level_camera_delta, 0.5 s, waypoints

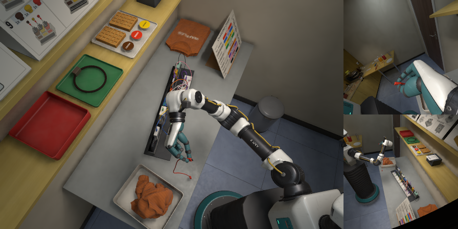R 74 795 223, 59 42 -69, -77 2 -64, 0, tips 8 38 123, 16 54 125, 6 45 64, -10 43 57, -22 42 51. Base. Camera 1352, 2 89 45, 100 -2 0

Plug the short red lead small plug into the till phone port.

R506524507500498500500t503507498i501493497m500500500r500500500l500500500 B500500500
